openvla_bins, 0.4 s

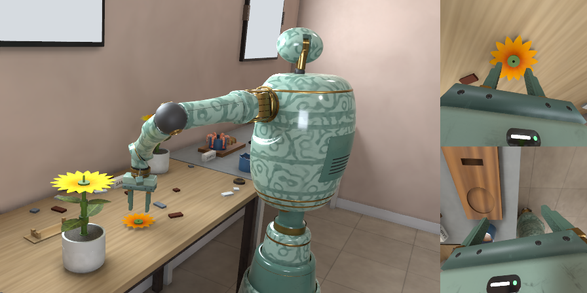R 375 -67 2242, -8 96 28, 96 15 -22, 110. L -288 217 1500, -9 96 27, -99 -10 5, 48. Base. Camera 1508, 9 -96 -28

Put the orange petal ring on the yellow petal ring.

128 128 128 128 128 128 255 125 157 137 128 128 128 111 128 128 128
